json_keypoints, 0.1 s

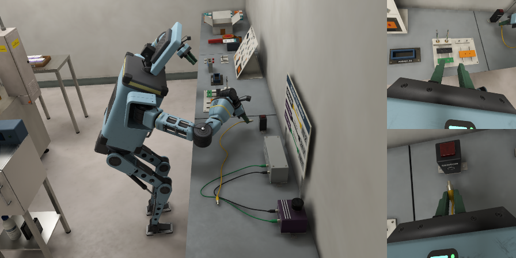R 636 -185 67, 50 -2 -87, -5 -100 -1, 13. L 408 306 254, 60 -31 -74, -46 -89 0, 32. Base. Camera 217 -1784 1163, 5 82 -57, 99 -12 -9
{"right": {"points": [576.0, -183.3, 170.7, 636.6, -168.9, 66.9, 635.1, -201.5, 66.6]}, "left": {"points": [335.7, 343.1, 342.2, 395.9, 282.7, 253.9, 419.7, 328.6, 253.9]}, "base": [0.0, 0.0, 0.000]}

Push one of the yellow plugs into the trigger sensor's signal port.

{"right": {"points": [586.2, -179.2, 161.7, 647.1, -177.4, 57.8, 644.0, -197.3, 57.6]}, "left": {"points": [335.6, 343.1, 342.3, 395.8, 282.7, 254.0, 419.7, 328.7, 254.0]}, "base": [0.0, -0.2, 0.000]}
